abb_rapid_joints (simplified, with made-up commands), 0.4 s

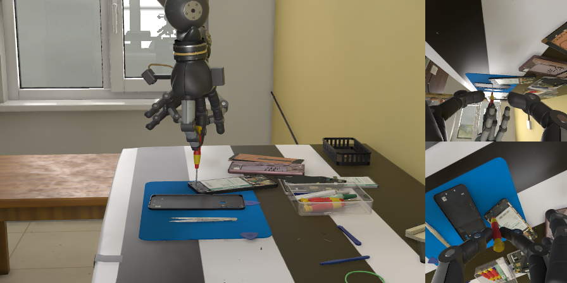R joints 81 3 -106 111 -74 -20 125, 344 57 802, 8 7 -99, 31 95 9, 6, tips 0 -12 144, 23 78 145, 0 11 146, -23 78 145. L joints 76 81 -119 112 -30 24 -63, 348 270 788, 0 -71 -71, 100 0 0, 29, tips 0 24 129, 23 -102 129, 0 -23 131, -23 -103 129. Torso joints 727. Base. Camera 322 -1054 1051, 4 97 -22, 100 -4 0
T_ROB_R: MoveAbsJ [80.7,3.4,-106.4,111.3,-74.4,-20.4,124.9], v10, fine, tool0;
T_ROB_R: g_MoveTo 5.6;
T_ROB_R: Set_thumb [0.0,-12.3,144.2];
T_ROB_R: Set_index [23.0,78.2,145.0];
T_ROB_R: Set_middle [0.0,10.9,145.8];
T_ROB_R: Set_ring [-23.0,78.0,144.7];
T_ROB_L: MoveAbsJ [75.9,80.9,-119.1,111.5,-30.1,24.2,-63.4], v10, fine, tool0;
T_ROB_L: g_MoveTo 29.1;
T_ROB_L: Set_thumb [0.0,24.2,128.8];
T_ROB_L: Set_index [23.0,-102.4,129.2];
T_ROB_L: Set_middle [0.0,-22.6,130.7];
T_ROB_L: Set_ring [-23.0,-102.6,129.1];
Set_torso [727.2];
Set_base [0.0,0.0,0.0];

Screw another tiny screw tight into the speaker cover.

T_ROB_R: MoveAbsJ [87.2,3.4,-111.9,110.4,-64.3,-11.3,74.9], v80, fine, tool0;
T_ROB_R: g_MoveTo 0.0;
T_ROB_R: Set_thumb [0.0,5.8,135.8];
T_ROB_R: Set_index [23.0,77.9,145.1];
T_ROB_R: Set_middle [0.0,-18.4,129.6];
T_ROB_R: Set_ring [-23.0,78.3,144.6];
T_ROB_L: MoveAbsJ [75.8,80.8,-119.2,111.4,-30.0,24.2,-63.5], v10, fine, tool0;
T_ROB_L: Set_thumb [0.0,24.1,128.8];
T_ROB_L: Set_index [23.0,-101.6,130.0];
T_ROB_L: Set_middle [0.0,-22.7,130.7];
T_ROB_L: Set_ring [-23.0,-102.6,129.2];
Set_torso [728.2];
